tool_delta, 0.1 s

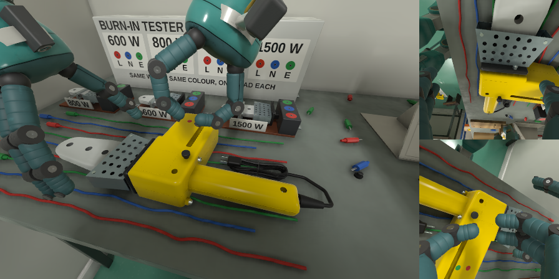R -32 117 179, -46 83 -32, -83 -53 -18, 19, tips 0 -20 130, 12 15 131, -12 16 131. L -142 138 167, 41 91 -10, 20 1 98, 126, tips 0 75 145, 12 -74 147, -12 -74 147. Base. Head 14 40. Camera 249, 0 64 77, 100 0 0

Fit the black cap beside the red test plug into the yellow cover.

R499501501512496490495t500504499i500498500m500498500 Lt500499501i500500500m500500500 B500500500
